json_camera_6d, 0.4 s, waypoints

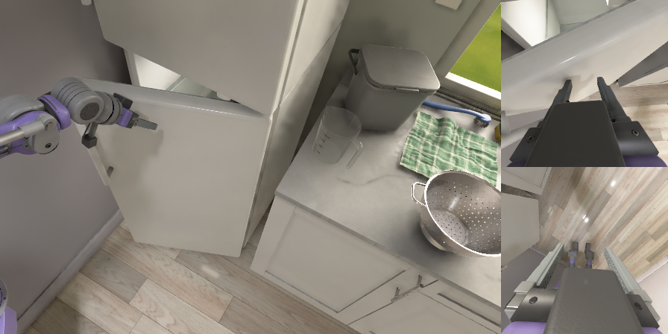R -47 333 471, -11 57 81, 1 82 -58, 80. L -285 -122 860, 21 3 98, 87 45 -20, 50. Camera 1685, 11 -57 -81
{"right": {"position": [-0.047, 0.333, 0.471], "rotation": [0.994, 0.057, 0.096, 0.009, 0.818, -0.576], "gripper": 0.080}, "left": {"position": [-0.285, -0.122, 0.860], "rotation": [0.447, -0.892, -0.073, 0.869, 0.452, -0.201], "gripper": 0.050}}

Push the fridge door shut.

{"right": {"position": [-0.048, 0.332, 0.471], "rotation": [0.994, 0.057, 0.096, 0.009, 0.817, -0.577], "gripper": 0.080}, "left": {"position": [-0.285, -0.174, 0.898], "rotation": [0.444, -0.893, -0.078, 0.871, 0.450, -0.198], "gripper": 0.050}}
